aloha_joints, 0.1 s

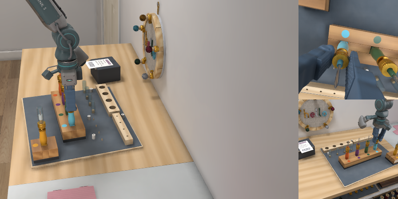R joints -18 34 116 0 29 10, 494 147 132, 0 0 -100, -14 99 0, 24. Torso joints 249. Base. Camera 625 -1000 822, 11 86 -51, 99 -10 4
[-0.309, 0.601, 2.020, -0.007, 0.515, 0.172, 0.26, 0.249, 0.000, 0.000, 0.000]

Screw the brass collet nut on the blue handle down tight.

[-0.305, 0.607, 2.008, -0.016, 0.516, 0.674, 0.00, 0.249, 0.000, 0.000, 0.000]
